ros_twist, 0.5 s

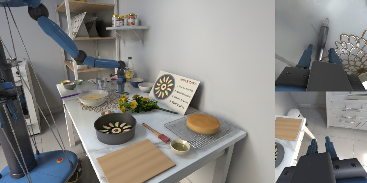R 481 -410 252, 65 -31 -70, -43 -90 0, 25. L 510 522 35, 0 0 -100, -2 -100 0, 48. Base. Camera 970 -737 502, -23 91 -34, 97 24 0

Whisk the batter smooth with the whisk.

right_twist: {linear: {x: 0.000, y: 0.000, z: 0.000}, angular: {x: 0.00, y: 0.00, z: 0.00}}
right_gripper: {position: 0.025}
left_twist: {linear: {x: 0.000, y: 0.001, z: -0.033}, angular: {x: 0.00, y: 0.00, z: -0.01}}
left_gripper: {position: 0.011}
cmd_vel: {linear: {x: 0.000, y: 0.000}, angular: {z: 0.000}}
